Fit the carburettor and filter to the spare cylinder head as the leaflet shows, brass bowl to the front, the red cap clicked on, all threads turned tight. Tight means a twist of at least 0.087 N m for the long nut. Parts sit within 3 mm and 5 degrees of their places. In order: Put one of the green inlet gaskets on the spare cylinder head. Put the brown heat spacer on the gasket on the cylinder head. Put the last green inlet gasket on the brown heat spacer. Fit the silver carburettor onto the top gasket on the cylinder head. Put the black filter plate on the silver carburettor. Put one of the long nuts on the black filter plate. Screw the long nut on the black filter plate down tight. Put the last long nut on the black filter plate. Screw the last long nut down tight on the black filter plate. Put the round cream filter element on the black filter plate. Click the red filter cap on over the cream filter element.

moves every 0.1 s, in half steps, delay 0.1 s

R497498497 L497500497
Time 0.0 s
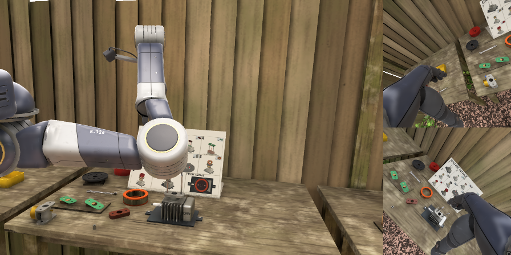C511 R469536465500600500493500600096t515488623i521606624m504606625r487607622l472604602e488538386 L347534469500600500507500400096t515512623i521394624m504394625r487393622l472396602e277516445

R497494497 L497494497
R499482497e499484502 L497484497e500486500
R499468497e499470502 L499470497e500470500
R497456497e501460503 L497456497e502460501
R497448497e500452504 L497448497e502456501
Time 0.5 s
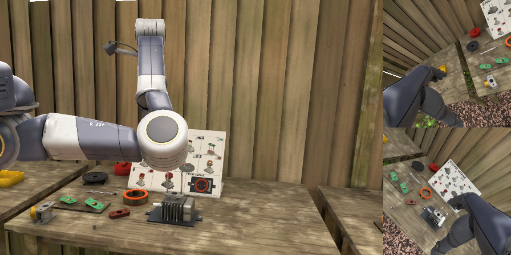C511 R469530465500600500493500600096t515488623i521606624m504606625r487607622l472604602e488532387 L347528469500600500507500400096t515512623i521394624m504394625r487393622l472396602e278510445

R497452497e500454504 L497452497e502456501
R497456497e499458502 L499456497e500458500
R499458497e499460502 L498460499e500460500
R499458497e499460502 L497460497e500460500
R496458498e499460502 L497458497e500460500
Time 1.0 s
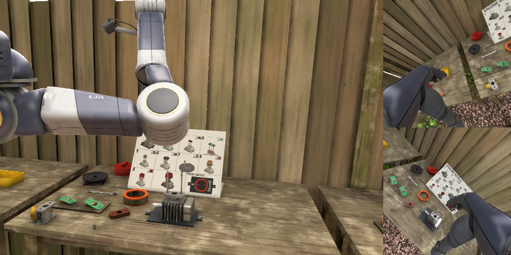C511 R469518465500600500493500600096t515488623i521606624m504606625r487607622l472604602e488522387 L347516469500600500507500400096t515512623i521394624m504394625r487393622l472396602e278500445

R497460497e499460502 L497460497e500462500
R497462497e500462500 L497462497e500464500
R497462497e499464502 L497464497e500466500
R497470497e500470500 L499470497e499470502
R499484497e501482498 L499484497e497478503
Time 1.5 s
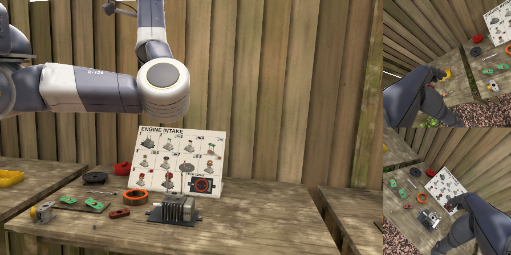C511 R469507465500600500493500600096t515488623i521606624m504606625r487607622l472604602e488510387 L347505469500600500507500400096t515512623i521394624m504394625r487393622l472396602e278487445

hold
hold
L496500498
hold
hold
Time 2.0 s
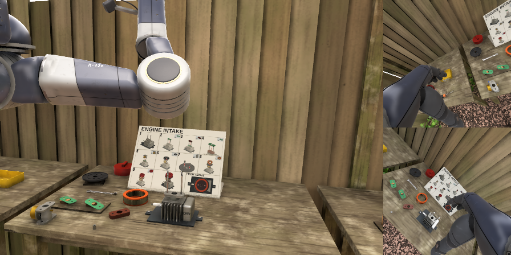C511 R469507466500600500493500600096t515488623i521606624m504606625r487607622l472604602e488509386 L347505470500600500507500400096t515512623i521394624m504394625r487393622l472396602e277486445

Rm500497500
Ri498500500m500480498r500487501l500497502
Ri496500500m501453483r500460494l502476507
Ri495500500m502444459r502439468l506444494
Rm502461454r503449451l507439465
Ri498500500m501485467r502476453l504462454
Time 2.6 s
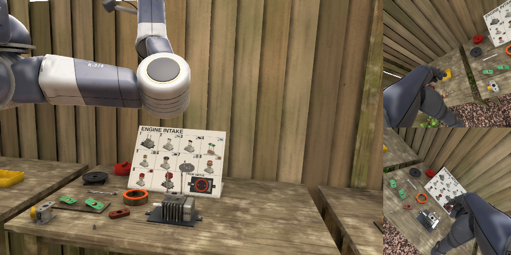C511 R469507465500600500493500600075t515488623i517605624m505550597r488552603l476561605e488509386 L347505469500600500507500400096t515512623i521394624m504394625r487393622l472396602e277486445

Rr501496474l501491465
Rl500500488
Rr500500498l500501496
Rl501500498 B505498494
B515493481
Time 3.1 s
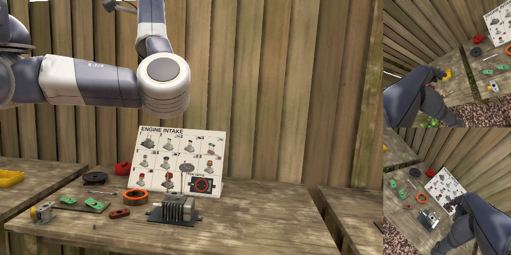C511 R469507465500600500493500600072t515488623i516605624m506544574r490540566l478538562e488509386 L347505470500600500507500400096t515512623i521394624m504394625r487393622l472396602e278486446

R499500502 B527487465
Rl500501499 B537482453
B542479447
B542478448
B537481454
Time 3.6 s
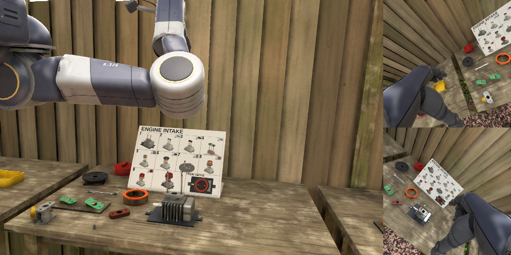C511 R492507466500600500509500600072t515488623i515605624m506544574r490540566l478539560e499509384 L372505489500600500491500400096t515512623i521394624m504394625r487393622l472396602e303486479

B527487465
B514493481
hold
hold
hold
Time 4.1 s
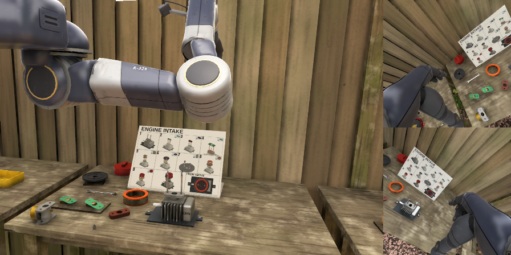C511 R505507463500600500518500598072t515488623i515606624m506544574r490540566l478539560e504509382 L388505497499600500482500402096t515512623i521394624m504394625r487393622l472396602e314486490

hold
hold
hold
hold
hold
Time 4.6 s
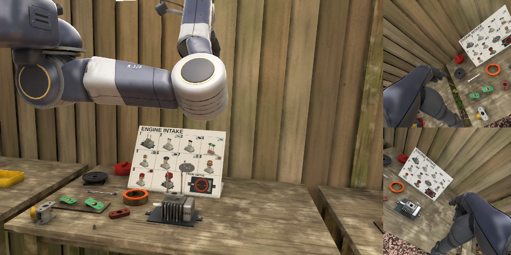C511 R506507465500600500518501598072t515488623i515606624m506544574r490540566l478539560e504509382 L388505498500600499482499402096t515512623i521394624m504394625r487393622l472396602e314486490

hold
hold
R483518510501502503500t500508501i500492501 L498500499
R467542523501502507500t500512501i500489501
R453558530502502510500t500512501i500487501
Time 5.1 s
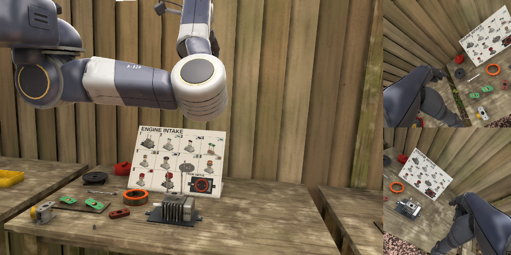C511 R503508464499600500519500598069t515490624i515603624m506544574r490540566l478539560e504510383 L387505497500600500482500402096t515512623i521394624m504394625r487393622l472396602e314486490

R441568532504504510500t500510497i499487491e498548506
R434572533506506511500t500511491i500486485
R432572532506506511500t501513483i501489483
R433574535505504513500t500510485i500497492
R435574536504504512500t499505492i500498497e491552520
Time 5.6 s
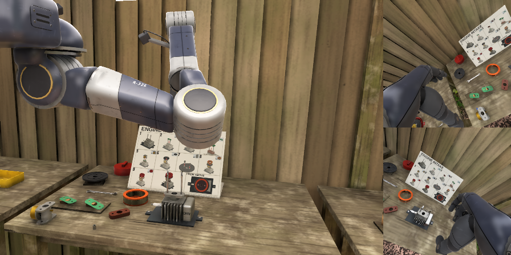C511 R488528474489599504523498597036t516511616i516579611m506544574r490540566l478539560e503524386 L388505497500600500482500402096t515512623i521394624m504394625r487393622l472396602e314486490

R435574536504504510500t499502500i500498500r500500499e489552517
R435574536506504511500t500506500i501492497m501500497r500500497l501500498e484556517
R435574536506506511500t500503499i500498500m501500500r500500499l501500500e483554521
R436574534506506511500t501500498i500502500r500500501
R436574534506504511500l500500501
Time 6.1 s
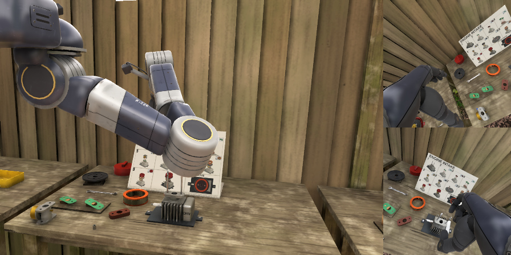C511 R470549485478597509527497596024t515519608i517573607m506544573r490540565l479539559e499539391 L388505497500600500482500402096t515512623i521394624m504394625r487393622l472396602e315486490

R435574536506504511500
R435574536506504511500t500499500
R436574534506504511500e461556516
R436576534506504511500e457552515
R436576534506504511500e451554514
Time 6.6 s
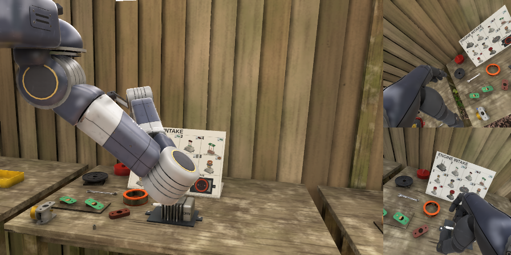C511 R452570496467593516531495595029t516517607i516578608m507544574r490540566l479539560e490556396 L388505497500600500482500402096t515512623i521394624m504394625r487393622l472396602e315486490

R436574534506504511500e447554512
R438574535506506511500e445550512
R437574536507506509500e443546511
R435576536507504509500e441542512
R438576535508504512500e439538511
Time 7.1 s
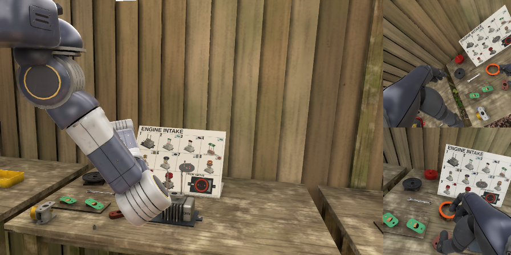C511 R432594508457587523536493593029t516517607i516578608m507544574r490540566l479539560e472572401 L388505497500600500482500402096t515512623i521394624m504394625r487393622l472396602e315486490

R438574535508504512500e439536511
R438574535507504509500e439530516
R443574532507506509500e443524517
R463568521506504507500
R484556508503502503500
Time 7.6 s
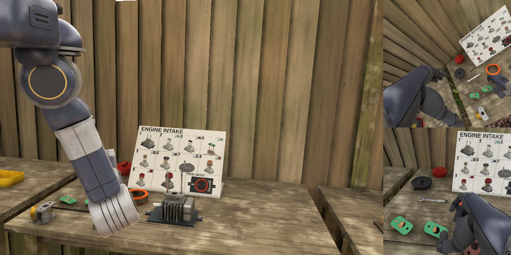C511 R415615518449581529540492591029t516517607i516578608m507544574r490540566l479539560e457580404 L387505497500600500482500402096t515512623i521394624m504394625r487393622l472396602e315486490

R497530503
hold
hold
hold
hold
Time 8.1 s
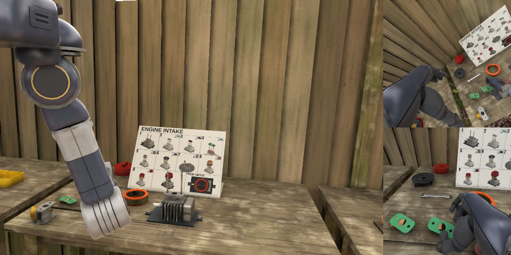C511 R414621519449580531541491591029t516517607i516578608m507544574r490540566l479539560e455580405 L388505497500600500482500402096t515512623i521394624m504394625r487393622l472396602e315486490

hold
R502498496
hold
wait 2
R505520498500502500500
R509540499
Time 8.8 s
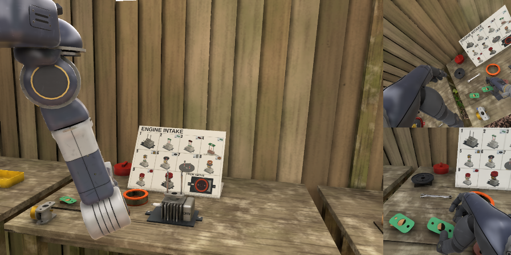C511 R414621519449580531541491591029t516517607i516578608m507544574r490540566l479539560e455580404 L388505497500600500482500402096t515512623i521394624m504394625r487393622l472396602e315486490

R507544499
R503540497503502499500
R501532498
R499524497500500500500
R502512496
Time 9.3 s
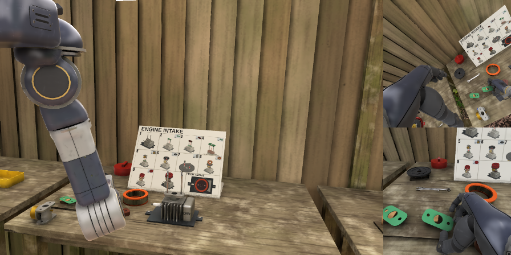C511 R416631519450580532542490590029t516517607i516578608m507544574r490540566l479539560e452581404 L388505497500600500482500402096t515512623i521394624m504394625r487393622l472396602e315486490

R502504496
R501500498
hold
Rt500505500i500496500
Rt500506500i500495500
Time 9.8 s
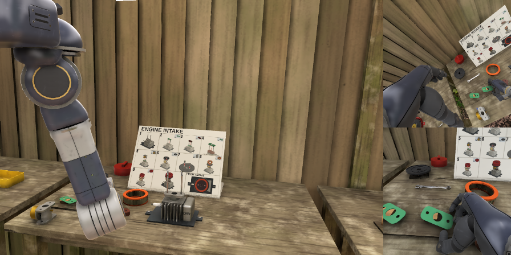C511 R416633519449580532542491590029t516517607i516578608m507544574r490540566l479539560e453581405 L388505497500600500482500402096t515512623i521394624m504394625r487393622l472396602e315486490

Ri500495500
Ri501495500
Ri501495500
Ri501495500
Rt499496500i500495500
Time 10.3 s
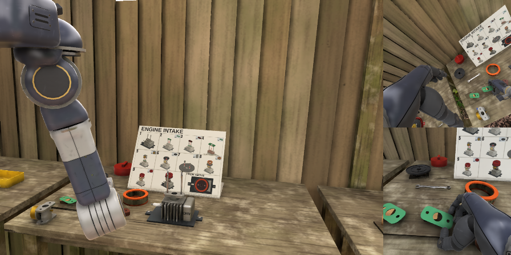C511 R416633519449580532542491590019t517523607i517569608m507544574r490540566l479539560e453581405 L387505497500600500482500402096t515512623i521394624m504394625r487393622l472396602e315486490

Rt500500499i500499499
Rt500504498i500498498m500500498r500501498l500500498
Rm500500497r500500497
R499498497t500504499i500497499m500500497r500500497l501500497
R499490497t500501499m500500497r500500497
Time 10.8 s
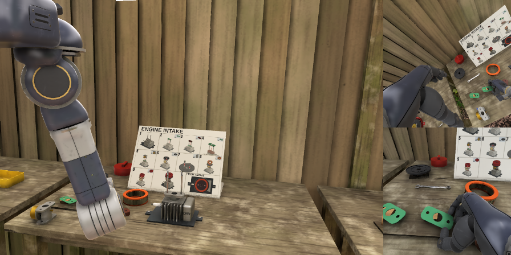C511 R416633519449580532542491590018t517523606i517569608m507544573r490540565l478539558e453581405 L387505497500600500482500402096t515512623i521394624m504394625r487393622l472396602e315486490

R499484497t500501500m500500497r500500497l501501498
R499480497m500500497r500501498l500501498
R499476497
R501464498e513496501
R501450498e516494503
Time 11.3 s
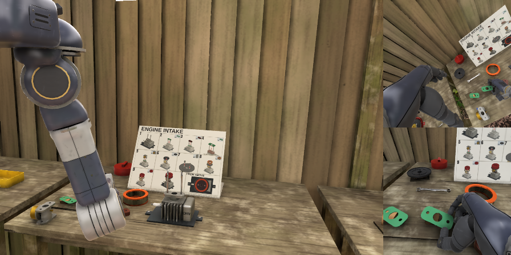C511 R416629519449580532542491590018t517523607i517569608m507544568r490541561l479540555e453581404 L387505497500600500482500402096t515512623i521394624m504394625r487393622l472396602e315486490

R499450497
R499458497
R501476498
R501492498
hold
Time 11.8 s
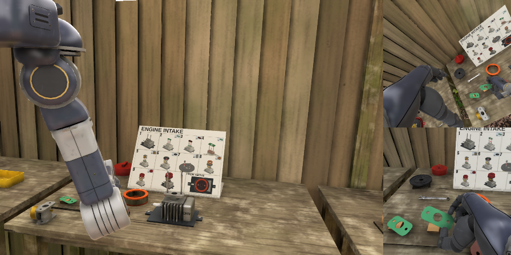C511 R416618519449580532542491590018t517523607i517569608m507544568r490541561l479540555e455580404 L387505497500600500482500402096t515512623i521394624m504394625r487393622l472396602e315486490

R499498497
R502496496
R517482496498498499500
R534464497499496497500
R552448496497494497500
R565436495495492496500e586456517
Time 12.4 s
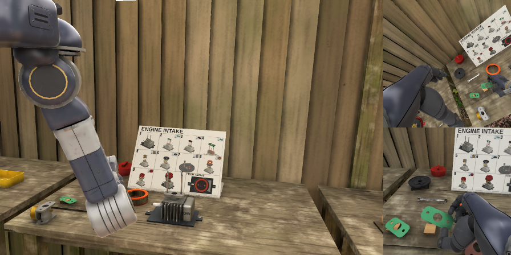C511 R421613519450581530540491591018t517523607i517569608m507544568r490541561l479540555e464577405 L387505497500600500482500402096t515512623i521394624m504394625r487393622l472396602e315486490

R570430494495492496500e591446516
R570432494495492496500
R573434496495492496500
R575438497495490496500
R580444496495490496500
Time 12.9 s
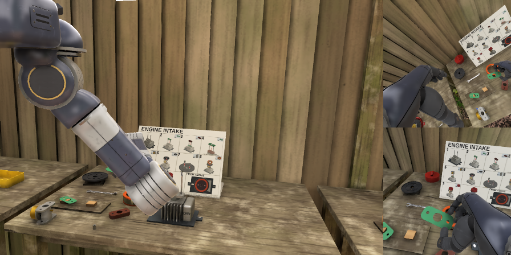C511 R441595518451584522532494594018t517523607i517569608m507544568r490541561l479540555e486560407 L388505497500600500482500402096t515512623i521394624m504394625r487393622l472396602e315486490

R585452494496490494500e555434499
R589462494496490494500e545440497
R591472495494490493500
R591482495494488493500
R592494493496488494500
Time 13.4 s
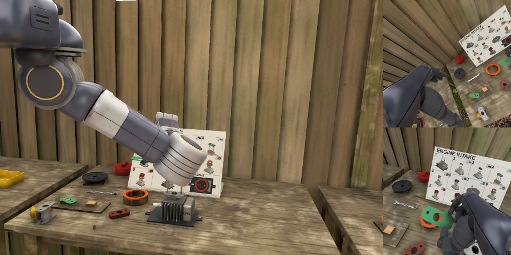C511 R467584516455588513523497597018t517523607i517569608m507544568r490541561l479540555e496546406 L388505497500600500482500402096t515512623i521394624m504394625r487393622l472396602e315486490

R592502493496488494500
R587508495496490494500e508482516
R571508497496492494500e506482518
R550506495498494495500t499502498e502490516
R523502497
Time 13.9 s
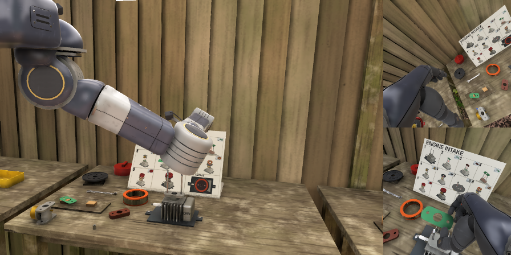C511 R490586515458591506513500599018t517523607i517569608m507544568r490541561l479540555e498542409 L388505497500600500482500402096t515512623i521394624m504394625r487393622l472396602e315486490

R505500498i501497499r500501499
Rt499501499
hold
hold
R496498498
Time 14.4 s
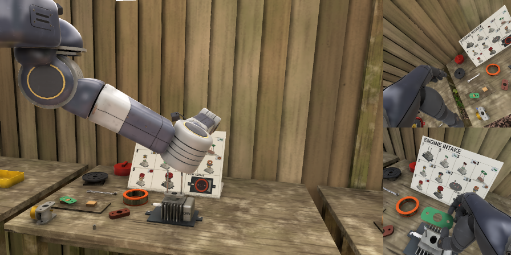C511 R492586515459591505512500599018t516523606i517569608m507544568r490542560l479540555e498542409 L388505497500600500482500402096t515512623i521394624m504394625r487393622l472396602e314486490

R494498498
hold
R494498498
R496498498
hold
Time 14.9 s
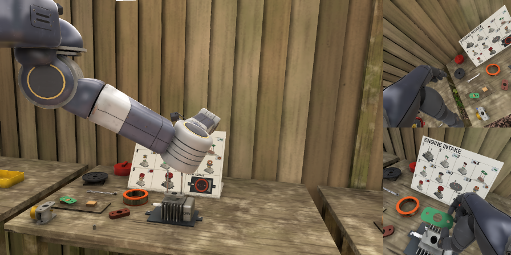C511 R492586515459591505512500599018t516523606i518569608m507544568r490542560l479540555e498542409 L388505497500600500482500402096t515512623i521394624m504394625r487393622l472396602e314486490

hold
R502506479500504500500
R505516461500508500500
R505518467
R501516481500504500500
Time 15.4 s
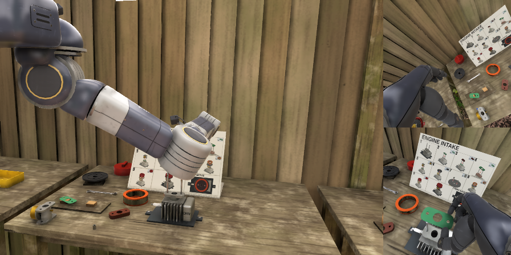C511 R493589509459591507516500599018t516523606i518569608m507544568r490542560l479540555e497545403 L388505497500600500482500402096t515512623i521394624m504394625r487393622l472396602e315486490

R499514491
R496514498
R497516501
R498520499
R497532497e494510504
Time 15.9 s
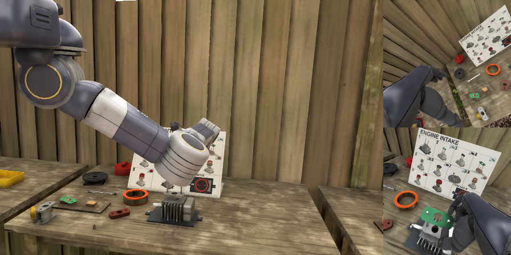C511 R493594509459591507517500598018t516523606i518569608m507544568r490542560l479540555e496547402 L388505498500600500482500402096t515512623i521394624m504394625r487393622l472396602e314486490

R497544497e491516507
R499548497e488520508
R498548499e487520510
R496546498e487518510
R496544498
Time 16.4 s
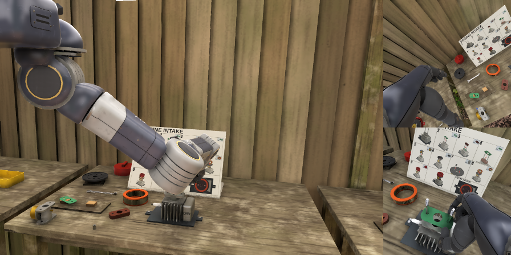C511 R493608509459591507517500598018t516523606i518569608m507544568r490542560l479540555e492553404 L388505497500600500482500402096t515512623i521394624m504394625r487393622l472396602e315486490

R499532497
R499518497
hold
R496500498
hold
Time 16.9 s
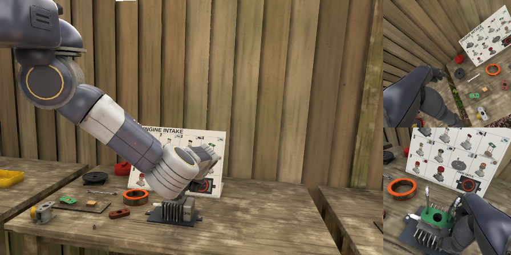C511 R493613509459591507517500598018t516523606i518569608m507544568r490542560l479540555e490555405 L388505497500600500482500402096t515512623i521394624m504394625r487393622l472396602e315486490

hold
R499498497t500501500i500497499
Ri500499500
Rt500499500i500501500
Rt500497500i500502500
Rt500496500i500504500
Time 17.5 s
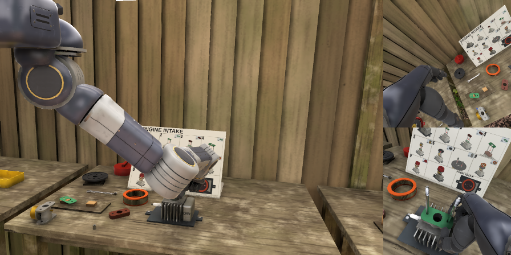C511 R493613509459591507517500598020t516522607i517570608m507544568r490542560l479540555e490555405 L388505497500600500482500402096t515512623i521394624m504394625r487393622l472396602e315486490

Rt499494500i499508499m500500502r500500502l500500502
Rm500500504r500498503l500499503
Ri499504500m500500505r500498503
R496496498t500499500r500499503l501499503
R496482498m499500502l500500502
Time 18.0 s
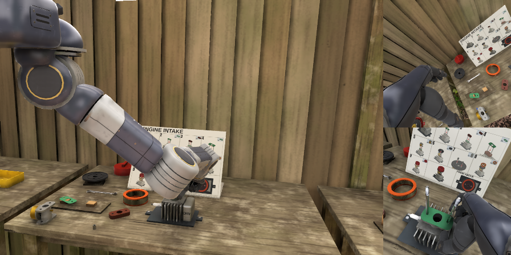C511 R493613509459591507517500598029t515516607i516578608m507544573r490540564l479539558e490555405 L388505497500600500482500402096t515512623i521394624m504394625r487393622l472396602e315486490

R498466499r500500502
R499444497m500500501l500500501
R496426498r500500501e522468494
R496416498e526460496
R499414497e525460497
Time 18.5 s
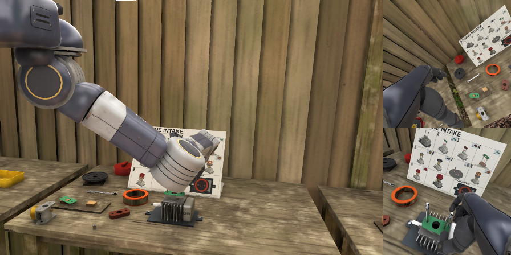C511 R493597509459591507518500598029t516516607i516578608m506544574r490540566l478539560e495548402 L388505497500600500482500402096t515512623i521394624m504394625r487393622l472396602e315486490

R498426499e520468500
R496446498e512478503
R496470498e506488502
Re501496503
hold
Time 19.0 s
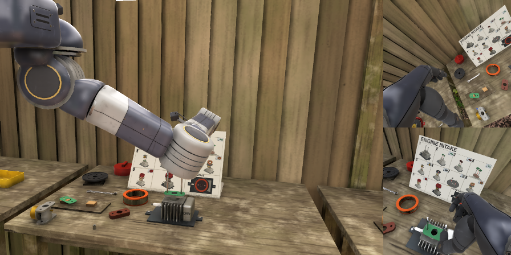C511 R493585509459591507517500598029t516516607i516578608m506544574r490540566l479539560e498543402 L388505497500600500482500402096t515512623i521394624m504394625r487393622l472396602e315486490

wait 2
Rt501498504i500503505m500500504r500500501
Rt504491512i500512514m499501521r500498512l501499504
Rt500482516i502522516m498522542r498512541l501500525
Rt497476511i504523509m498555544r497539553l497524546
Rt499482505i505513502m499554528r496565540l492558539
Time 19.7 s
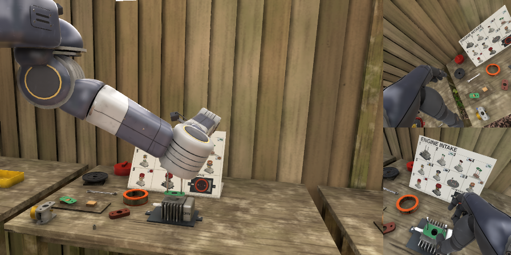C511 R493585509459591507517500598057t517503621i517597624m505553608r489542595l480536576e498543402 L388505497500600500482500402096t515512623i521394624m504394625r487393622l472396602e314486490

Rt500489500i503505500m500539509r499549516l492562516
Rt500496499m500518500r500530500l496538498
Rr501512498l500514495
Rt499499500l501506497
Rl500504498
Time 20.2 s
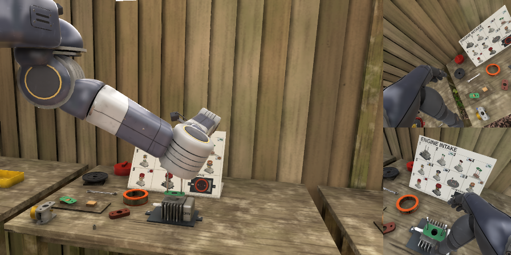C511 R493585509459591507517500598096t516488623i521606624m504606625r487605622l472601604e498543402 L388505497500600500482500402096t515512623i521394624m504394625r487393622l472396602e314486490

hold
hold
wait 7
R494496498500498500500t500503501i500498501m500499500r500499500l500499500
R475480498500490496500t500514501i500487501m500491500r500491500l501493504
R452466500500482489500t500516501i500486501m500488500r500488500l501492504
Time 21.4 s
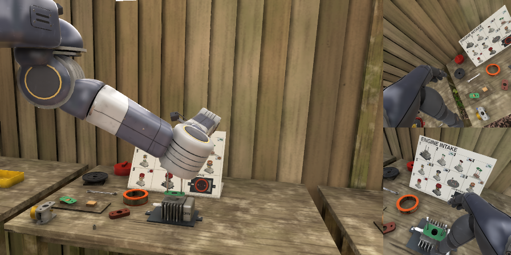C511 R492585508459591507516500599096t515489623i521604625m504606625r488606622l472603603e498542402 L388505497500600500482500402096t515512623i521394624m504394625r487393622l472396602e314486490

R431472499500476485500t500513500i500488500m500488500r500489500
R418486498498470484500t500511500i500490500m500488500r500489500l500491504e508480523
R414498499499468482500t500506500i500490500m500488500r500489500l500489502e505484528
R414510499501468481500t500506500i500496500m500490500r500490500l500495501e501494529
R416520499503466482500t500504500i501497500m500495500r500495500l500495500e498500532
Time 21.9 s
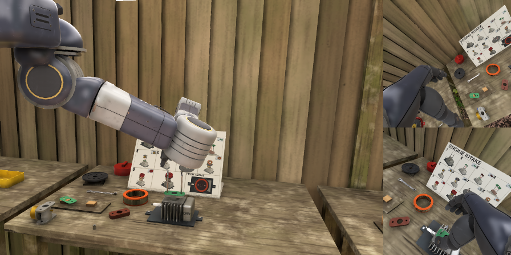C511 R475580509472596498493500600063t515508624i520585626m504587625r488588622l473589609e500539406 L388505497500600500482500402096t515512623i521394624m504394625r487393622l472396602e314486490

R416526497504466484500t500504500i500498500m500499500r500497500e494502534
R415538497504468484500t501516498i500490499m500497499
R415552497505470483500t500504500i500498500m500498500
R424570496506472485500t500497500i500502500m500499500
R432582496507474488500t499492501e477532525
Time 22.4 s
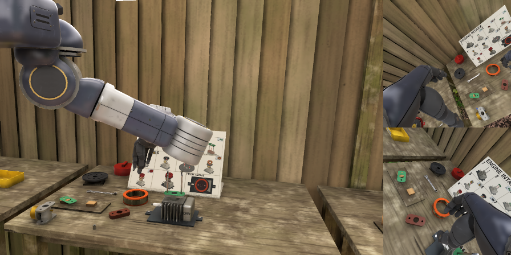C511 R451592509491599495459501591045t516519624i521578625m504581625r488582622l473584609e496543416 L388505497500600500482500402096t515512623i521394624m504394625r487393622l472396602e315486490

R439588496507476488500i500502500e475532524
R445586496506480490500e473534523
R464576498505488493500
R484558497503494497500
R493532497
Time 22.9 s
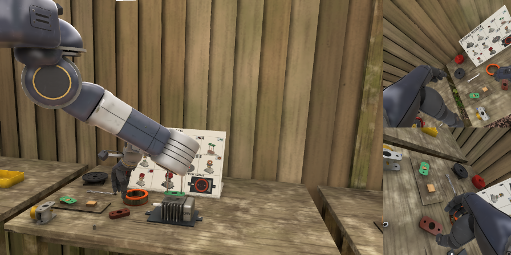C511 R438616509501600499444501583054t515513625i521581625m504581625r488582622l473584609e490551421 L388505497500600500482500402096t515512623i521394624m504394625r487393622l472396602e315486490

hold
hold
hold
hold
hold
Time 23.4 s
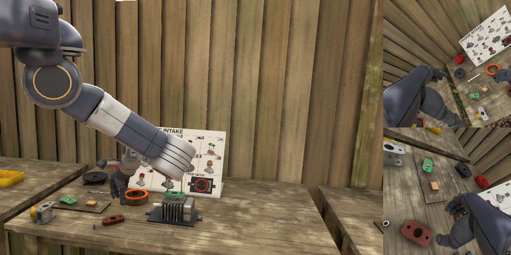C511 R437618508500600500443500582054t515513625i521581625m504581625r488582622l473584609e490552421 L388505497500600500482500402096t515512623i521394624m504394625r487393622l472396602e315486490

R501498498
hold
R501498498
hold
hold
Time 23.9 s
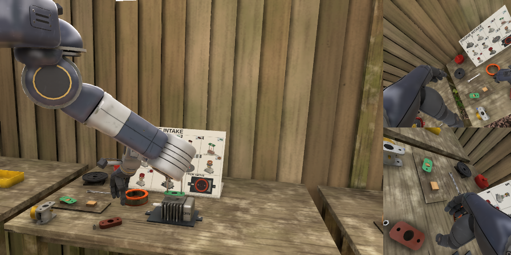C511 R438618508500600500443500582054t515513625i521581625m504581625r488582622l473584609e490552420 L388505497500600500482500402096t515512623i521394624m504394625r487393622l472396602e315486490

R493492475
R489484450500502500500
R484478428500504500500e512502444
R483480421500504500500
R487502443
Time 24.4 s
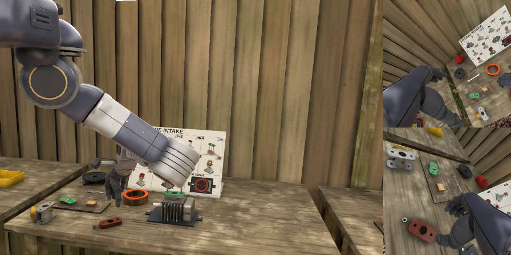C511 R435614495500600500445500584054t515513625i521581625m504581625r488582622l473584609e492553408 L388505497500600500482500402096t515512623i521394624m504394625r487393622l472396602e315486490

R492524473500502500500
R495522491
hold
hold
hold
